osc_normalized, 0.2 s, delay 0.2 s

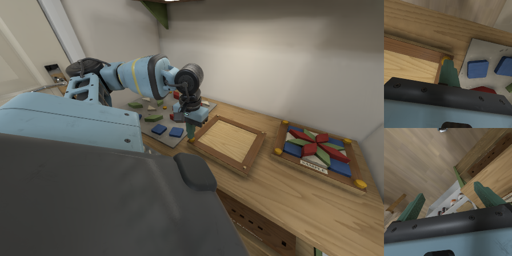R 412 -132 1061, 0 0 -100, 0 100 0, 110. L 314 424 872, 1 0 -100, -57 83 -1, 0. Base. Head 68 39. Camera 181 80 1203, 29 72 -63, 93 -37 0

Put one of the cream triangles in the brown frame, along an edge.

[0.000, 0.000, 0.000, 0.000, 0.000, 0.000, -1.00, -0.169, 0.216, 0.008, 0.001, 0.001, 0.202, 0.27, 0.000, 0.000, 0.000, 0.000, 0.000]
